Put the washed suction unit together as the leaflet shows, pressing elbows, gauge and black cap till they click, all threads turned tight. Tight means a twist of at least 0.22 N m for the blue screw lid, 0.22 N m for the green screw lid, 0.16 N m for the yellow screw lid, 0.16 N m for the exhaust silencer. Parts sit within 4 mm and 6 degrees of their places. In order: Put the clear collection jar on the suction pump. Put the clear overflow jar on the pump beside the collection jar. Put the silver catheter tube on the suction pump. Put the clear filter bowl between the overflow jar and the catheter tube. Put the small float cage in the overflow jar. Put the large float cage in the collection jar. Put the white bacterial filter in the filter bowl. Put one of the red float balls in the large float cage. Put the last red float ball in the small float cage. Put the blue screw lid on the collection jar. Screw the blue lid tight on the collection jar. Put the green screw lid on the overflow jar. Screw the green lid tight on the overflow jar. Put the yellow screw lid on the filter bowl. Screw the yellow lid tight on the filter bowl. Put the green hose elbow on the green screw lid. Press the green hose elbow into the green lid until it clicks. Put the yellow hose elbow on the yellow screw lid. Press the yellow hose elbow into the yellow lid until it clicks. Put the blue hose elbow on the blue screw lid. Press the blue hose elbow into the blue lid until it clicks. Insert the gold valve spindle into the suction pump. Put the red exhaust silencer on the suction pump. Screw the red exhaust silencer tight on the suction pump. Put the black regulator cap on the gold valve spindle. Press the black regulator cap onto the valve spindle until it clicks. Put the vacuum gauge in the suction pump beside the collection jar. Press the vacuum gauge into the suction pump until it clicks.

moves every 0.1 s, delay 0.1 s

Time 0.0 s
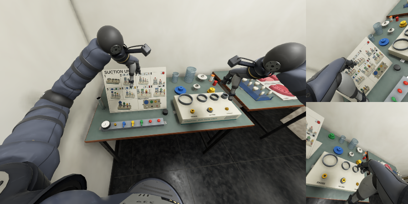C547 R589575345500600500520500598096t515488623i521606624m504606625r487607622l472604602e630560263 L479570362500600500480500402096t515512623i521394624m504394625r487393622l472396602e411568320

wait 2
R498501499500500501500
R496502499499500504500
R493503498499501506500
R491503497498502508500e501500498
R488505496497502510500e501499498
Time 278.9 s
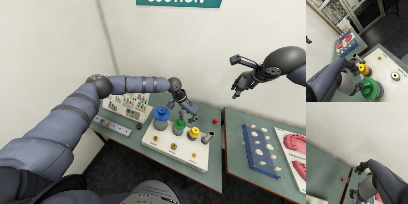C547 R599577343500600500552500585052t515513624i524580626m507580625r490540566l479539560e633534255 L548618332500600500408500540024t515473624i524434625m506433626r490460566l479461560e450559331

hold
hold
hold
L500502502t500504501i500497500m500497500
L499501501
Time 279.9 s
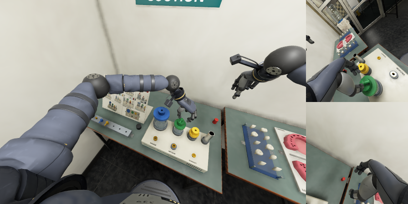C547 R599577343500600500552500585052t515513624i524580626m507580625r490540566l479539560e633534255 L545616333500600500408500540031t515477625i524431625m506431626r490460566l479461560e448558330

L497514502
L499516501
L500514499e501505499
L500508499e501500500
Le500499500
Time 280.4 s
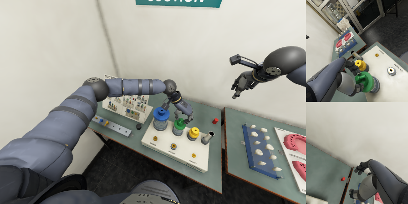C547 R599577343500600500552500585052t515513624i524580626m507580625r490540566l479539560e633534254 L543623334500600500408500540030t515476625i524431625m506431626r490460566l479461560e446562330

hold
hold
Lt500494500i500505500m500505500
Lt500493500m500506500
Lt500493500i500506500m500506500
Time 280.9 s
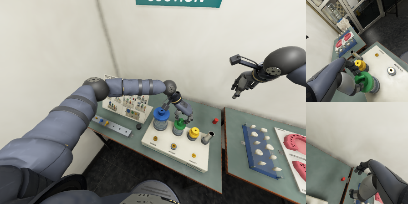C547 R599577343500600500552500585052t515513624i524580626m507580625r490540566l479539560e633534254 L543623334500600500408500540025t515474625i524433626m506433626r490460566l479461560e446562330

Lt500494500i500506500m500506500
Lt500494500i500506500m500506500
Lt500494500i500506500m500506500
Lt500499499i500506500m500501499
Li500506500
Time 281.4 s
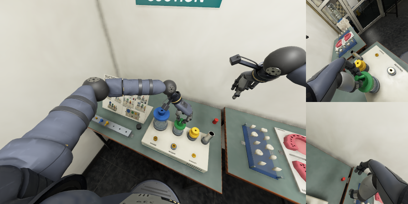C547 R599577343500600500552500585052t515513624i524580626m507580625r490540566l479539560e633534254 L543623334500600500408500540012t515468626i524442626m507440627r490460566l479461560e446562330

hold
Lt500489497i499503498m500506498l500500499
Lt501483496i499504498m499508498r500500497l500500497
Lt502482496i499504498l501500497
L500499500500499500500i499505498m499508497r500500497
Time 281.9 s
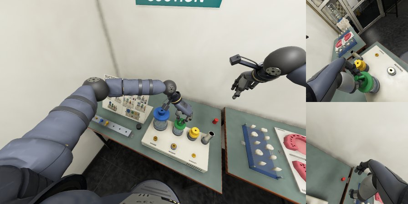C547 R599577343500600500552500585052t515513624i524580626m507580625r490540566l479539560e633534254 L543623334500600500408500540009t515466625i524445626m506440626r490460564l479461558e446562330

L500500500500493500500t501486496r500500497l501499498
L500500500500485500500m500510496l501500498
L499500501501482500500i498505498r500500497l500500498
L499500500500483500500r500499497l500500498
L500500500500489500500
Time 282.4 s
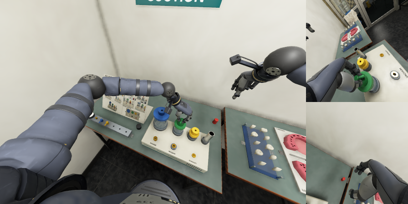C547 R599577343500600500552500585052t515513624i524580626m507580625r490540566l479539560e633534254 L543623334500600500402500520008t515466625i524445625m506440626r490460560l479461554e443559330

Lr500499497l500499498
hold
hold
Lr500499499l500499499
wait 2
L500500500500502500500
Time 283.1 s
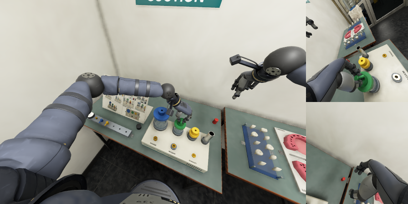C547 R599577343500600500552500585052t515513624i524580626m507580625r490540566l479539560e633534254 L543623334500600500401500514008t515466625i523445625m506440626r490458556l478459551e443557330

L500500500500505500500
L500500500500506500500
L500500499500506500500
hold
hold
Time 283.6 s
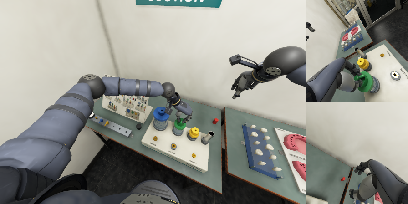C547 R599577343500600500552500585052t515513624i524580626m507580625r490540566l479539560e633534254 L543623334500600500402500522008t516466625i523445625m506440626r490458556l478459551e443559330

hold
Lt500493498i500503499m500505498
Lt501500500i500501500m500501500
Lt500501500i500498500m500498500
Lt500502500i499497500m500497500
Lt500503500i500495500m500496500
Lt500507499i500490500m500493499r500501502l500501501
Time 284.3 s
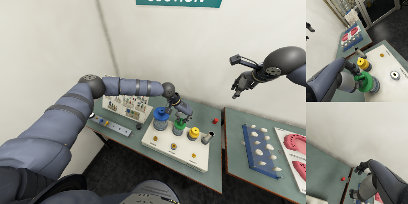C547 R599577343500600500552500585052t515513624i524580626m507580625r490540566l479539560e633534254 L543623334500600500402500522011t516468625i524444625m506438626r490458556l478459551e443559330

Lt499508499i500489500m500493499r500501504l500501504
Lt499506499l500501503
Lm500498500r500501506l501501505
Ll501501504
Lt500499500r500500504l501501504
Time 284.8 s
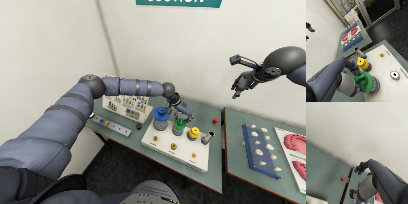C547 R599577343500600500552500585052t515513624i524580626m507580625r490540566l479539560e633534254 L543623334500600500402500522030t515476624i523431625m506430625r490459561l478460555e443559330

Lr500500502l500500502
Lr500500502
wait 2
Lt500495500i500505500m500505500
hold
Li500505500m500505500
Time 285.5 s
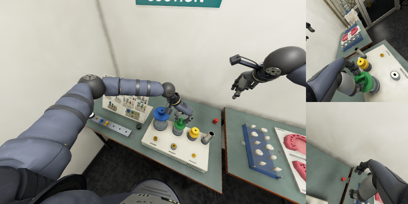C547 R599577343500600500552500585052t515513624i524580626m507580625r490540566l479539560e633534254 L543623334500600500402500522025t515473624i523433626m506432625r490460566l478461559e443559330

Lt500496500i500505500m500505500
Lt500496500i500505500m500505500
Li500506500m500505500
Lt500496500i500506500m500505500
Lt499501500i500506500m500501500
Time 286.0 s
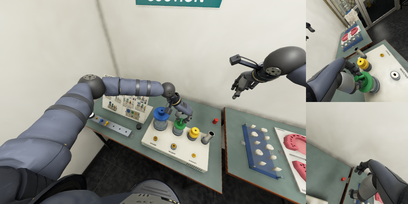C547 R599577343500600500552500585052t515513624i524580626m507580625r490540566l479539560e633534254 L543623334500600500402500522013t516468625i524441626m506439626r490460566l478461559e443559330

Li500506500m500500499
Lt500497499i500502499m500503499
Lt501489497i499502498m500506498r500500499
Lt501485496i499505497m500508497r500500497l501500497
L500500500500501500500
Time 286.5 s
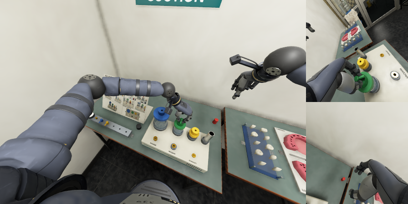C547 R599577343500600500552500585052t515513624i524580626m507580625r490540566l479539560e633534254 L543623334500600500402500522009t515467624i524445625m506440626r490460566l478461559e443559330

L500500500500504500500r500500497
L500500500500506500500m499508497r500500497l501500498
L500500500500506500500l500500498
L500500500500504500500r500500497l500500498
Lr500500497l500500498
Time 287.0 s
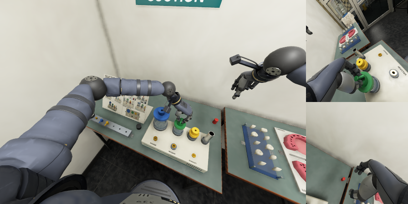C547 R599577343500600500552500585052t515513624i524580626m507580625r490540566l479539560e633534254 L543623334500600500404500530008t516467624i524446625m506441626r491460561l479461555e444561330

hold
Lt500487496m500508496r500499498l500499498
Lr499499498
Lt500486496m500509496
Lr499499499l500499499
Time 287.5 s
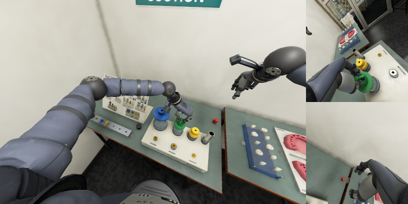C547 R599577343500600500552500585052t515513624i524580626m507580625r490540566l479539560e633534254 L543623334500600500405500530008t516467624i524446625m506441625r490459557l479460552e444561330

Li498505498
Lt500485495r500499499l500499499
Lr500499499e499496500
L500500500500498500500m500510496r500498499
L500500500500496500500t499485495
L500500500500495500500
hold
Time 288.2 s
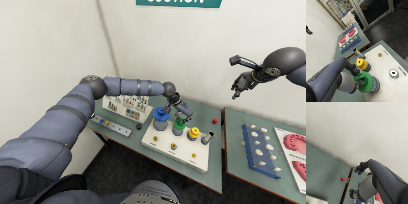C547 R599578343500600500552500585052t515513624i524580626m507580625r490540566l479539560e633534254 L543623334500600500404500527008t515467624i523446625m507440626r490457556l478458551e444560330

hold
L499500501500499500500
hold
L500500500
hold
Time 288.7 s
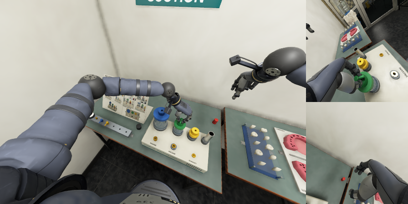C547 R599578343500600500552500585052t515513624i524580626m507580625r490540566l479539560e633534254 L543623334500600500403500524008t515466624i523446625m507440626r490457556l478458551e443559330

Li499504499m499511495
hold
Lt500492498i500502499m499506497
Lt501500500i500500499m501500500
Lt500501500i500498500m500499500
Lt500503500i500497500m500497500
Lt500503500i500496500m500496500
Lt500508499i501489500m500492499r500501502l500501501
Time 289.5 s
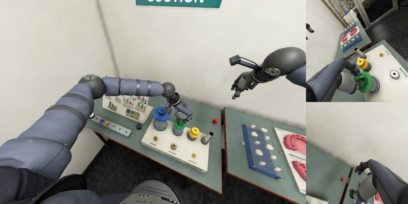C547 R599578343500600500552500585052t515513624i524580626m507580625r490540566l479539560e633534254 L543623334500600500403500524013t515469625i524444625m507438626r490457556l478458551e444559330

Lt500507500i500488501r500500504l501503503
Lt500504500r500501505l501502505
Lr500503505
Lr500503504l500500502
Li500499500r500502503l500500502
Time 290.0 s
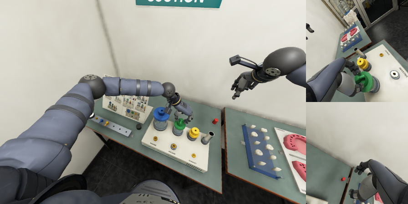C547 R599578343500600500552500585052t515513624i524580626m507580625r490540566l478539560e633534254 L543623334500600500403500524030t515476624i524431626m507430625r490460562l479461556e444559330

Lr500500502
Lr500500502
Ll501500502
Lr500499502
hold
Ll500500501
L500495500
L500487500
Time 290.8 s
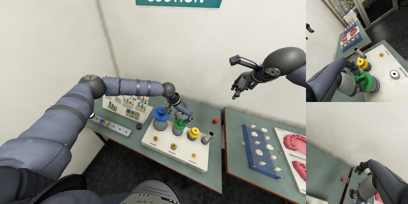C547 R599578343500600500552500585052t515513624i524580626m507580625r490540566l478539560e633534254 L543623334500600500403500524030t515476624i524431626m507430625r490460567l479461559e444559330

L499481500
L499479499
L493481498
L483485497500501500500e481488499
L470492495
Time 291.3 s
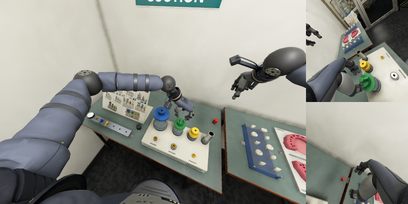C547 R599578343500600500552500585052t515513624i524580626m507580625r490540566l479539560e633534254 L541614333500600501403500524030t515476624i524431626m507430625r490459567l479461559e441555330

L458498493499501500500
L451503491499502500500
L449506490e454501487
L449508491500502501500e455500484
L450510492500502501500e454505480
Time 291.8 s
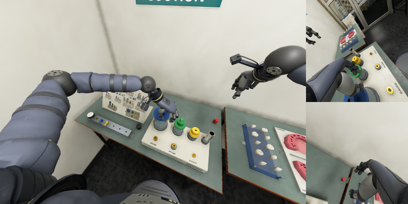C547 R599577343500600500552500585052t515513624i524580626m507580625r490540566l479539560e633533254 L517613329500600500404500527030t515476624i524431626m507430625r490459567l479461559e420552326

L450511493499502500500e456507477
L449513496499502500500e459505475
L449513500500502500500
L450514503500503501500
L451515505
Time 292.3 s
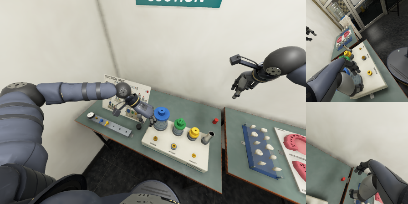C547 R599577343500600500552500585052t515513624i524580626m507580625r490540566l479539560e633534254 L490620328501600501405501530030t515476624i524431626m507430625r490459567l479461559e397556313

L452515509500502500500
L452516512500502500500
L452517514500502501500e484502481
L453517516500502501500e488500485
L454517518500503500500e491501488
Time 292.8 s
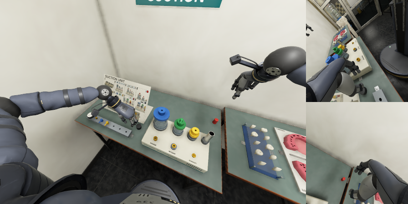C547 R599577343500600500552500585052t515513624i524580626m507580625r490540566l479539560e633534254 L464629334500600500406500534030t515476624i524431626m507430625r490459567l479461559e383558300

L455518519e494504491
L455519520500502501500e497504495
L456519521500502501500e500504499
L457520521500502500500e503507503
L457520522500502500500e505508505
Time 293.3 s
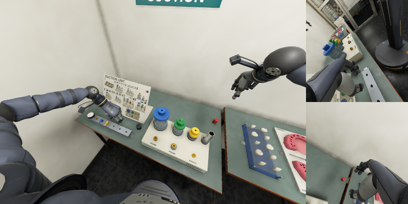C547 R599577343500600500552500585052t515513624i524580626m507580625r490540566l479539560e633534254 L439639345500600500407500538030t515476624i524431626m507430625r490459567l479461559e380560296

L457521521500502501500e507509507
L460522520500502501500e510511510
L465523518e513513513
L473522513501501500500e512512511
L483518508501501500500
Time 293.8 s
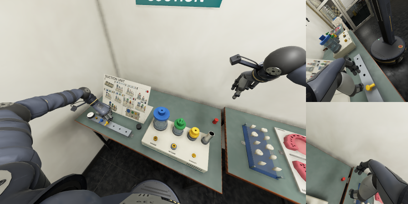C547 R599577343500600500552500585052t515513624i524580626m507580625r490540566l479539560e633534254 L418651355501600500409501540030t515476624i524431626m507430625r490459567l479461559e385566300

L491513504
L497505502
hold
hold
hold
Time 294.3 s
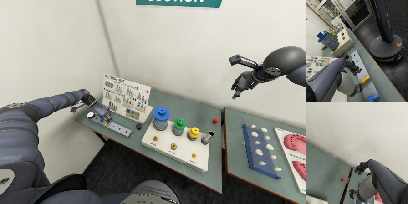C547 R599578343500600500552500585052t515513624i524580626m507580625r490540566l479539560e633534254 L415655357500600500409500541030t515476624i524431626m507430625r490459567l479461559e388569303

L500500500
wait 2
L500510500
L500519500
L500522501
L500519501
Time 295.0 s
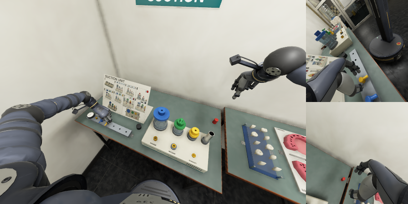C547 R599577343500600500552500585052t515513624i524580626m507580625r490540566l479539560e633534254 L415660357500600500409500541030t515476624i524431626m507430625r490459567l479461559e390572304

L500512500
hold
hold
hold
Lt500496500i500505500m500504500
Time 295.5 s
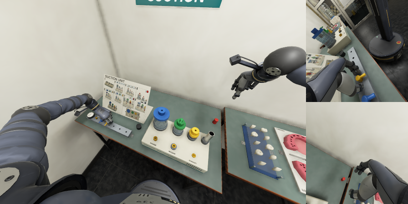C547 R599577343500600500552500585052t515513624i524580626m507580625r490540566l479539560e633534254 L415664357500600500409500541030t515476624i524431626m507430625r490459567l479461559e392575305

Lt500495500i500506500m500505500
Lt500495500i500506500m500505500
Lt500496500i500506500m500505500
Lt500496500i500506500m500505500
Lt500496500i500506500m500505500
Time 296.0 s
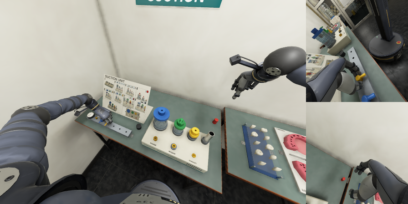C547 R599577343500600500552500585052t515513624i524580626m507580625r490540566l479539560e633534254 L415664357500600500409500541017t515470624i524439626m507437625r490459567l479461559e392575305

Lt500496500i500507500m500505500
Lt500501500i500501499m500505500
Lt500497499i499503499m500501500r500500499
Lt501491497i499504498m499501498r500500498l500500499
L499499500m499501499r500500497l501500497
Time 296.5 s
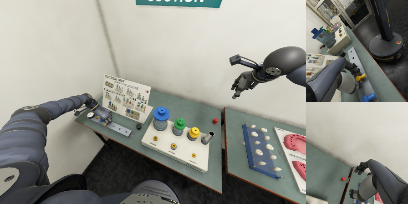C547 R599577343500600500552500585052t515513624i524580626m507580625r490540566l479539560e633534254 L415664357500600500409500541012t515469625i524443626m507441626r490459566l479461559e392575305

L500493500t501493499r500500497
L500487500m500502499r500500497l501500497
L500484499r500500497
L503482499t501494498l500499498
L511479495r500499498
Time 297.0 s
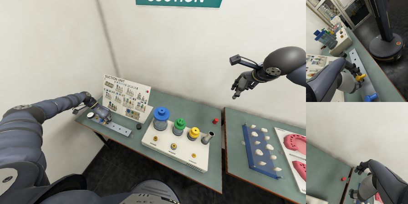C547 R599577343500600500552500585052t515513624i524580626m507580625r490540566l479539560e633534254 L415659357500600500409500541011t515468625i524443626m506441625r490460562l479461555e390572304

L521476490l500499499e486482491
L532474484t501493498r500499498l500499499e486481491
L540475479
L544477477
L545478477m500503499l500500499
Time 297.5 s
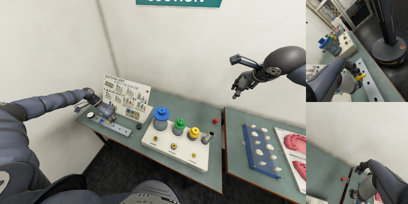C547 R599577343500600500552500585052t515513624i524580626m507580625r490540566l479539560e633534254 L428647350500600500409500541011t515468624i524443626m506441625r490459559l479459554e383564299

L546479478t502492498i499505499r499499499
L546480477e500491502
L547481477r500499499
L547481477
L547482478
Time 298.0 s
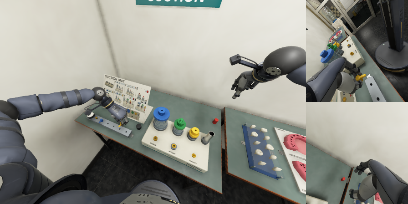C547 R599577343500600500552500585052t515513624i524580626m507580625r490540566l479539560e633534254 L455635337500600500409500541011t515468624i524443626m506441625r490458558l478459553e382560298

L547482480
L548482481
L549482483e523495524
L550483485e528494527
L551484487e532494528
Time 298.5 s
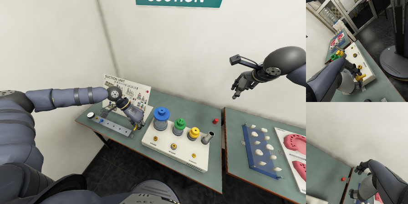C547 R599577343500600500552500585052t515513624i524580626m507580625r490540566l479539560e633534254 L479626327500600500409500541011t515468624i524443626m506441625r490457558l478459553e389558307

L552485489500500500500
L552485491
L552486494
L553487496e544495523
L553488498e549492521
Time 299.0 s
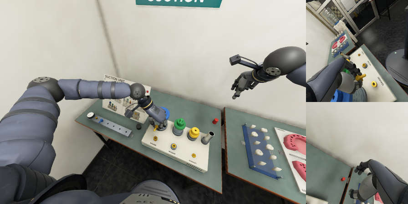C547 R599577343500600500552500585052t515513624i524580626m507580625r490540566l479539560e633534254 L509618321500600500409500542011t515468624i524443626m506441625r490457558l478459553e409556321

L553488501e549494517
L553490503e550498513
L554491504e552498510
L554495504e554498507
Re500502500 L553497505e552501503
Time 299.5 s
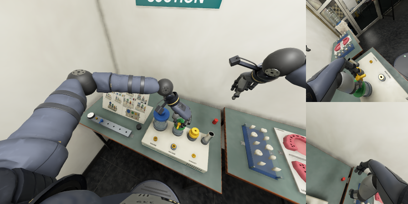C547 R599578343500600500552500585052t515513624i524580626m507580625r490540566l479539560e633533254 L539612322499600500409500542011t515468624i524443626m506441625r490457558l478459553e437553330

L549501505e549504499
L544506504
L534514502i498506498
L525517502
L514521502
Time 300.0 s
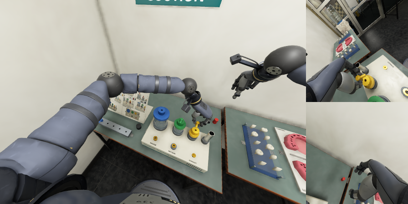C547 R599577343500600500552500585052t515513624i524580626m507580625r490540566l479539560e633534254 L562615324500600500409500542011t515468624i524443626m506441625r490457558l478459553e462556329

L506519501
L502511500
L500503500
hold
hold
L500500500
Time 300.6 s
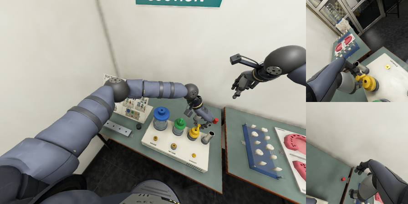C547 R599577343500600500552500585052t515513624i524580626m507580625r490540566l479539560e633534254 L565621324500600500409500541011t515468624i524443626m506441625r490457558l478459553e467561327

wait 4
L500500500499499501500
L500501500498497501500
L500501501
L499501501499498501500
L499501501499497501500
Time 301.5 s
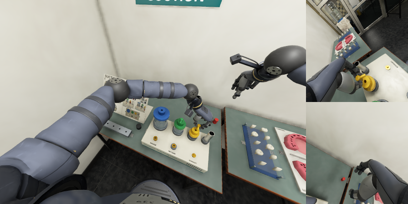C547 R599577343500600500552500585052t515513624i524580626m507580625r490540566l479539560e633534254 L565622324499600498408500539011t515468624i524443626m506441625r490457558l478459553e467561327

L500501500499497501500
L500501500499498501500
L500500500498498501500
L500500500498497501500e501496500
L500502500
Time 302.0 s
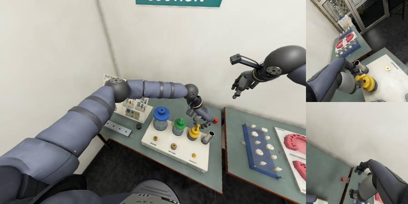C547 R599577343500600500552500585052t515513624i524580626m507580625r490540566l479539560e633534254 L565622324497600495406499534011t515468624i524443626m506441625r490457558l478459553e467561327

L500504500
L500506500
L500505500
L499505500
L499505500
